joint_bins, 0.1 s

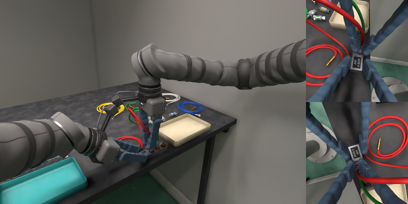R joints 53 46 -58 110 113 -127 40, 482 -234 50, 0 0 -100, 86 -51 0, 6. L joints 79 3 -112 61 -39 53 -106, 499 -202 25, -31 -75 -59, -93 38 0, 27. Camera 234 183 396, 46 -80 -39, -86 -50 1

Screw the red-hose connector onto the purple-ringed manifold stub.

131 130 123 128 126 132 168 0 128 128 128 128 128 128 128 35
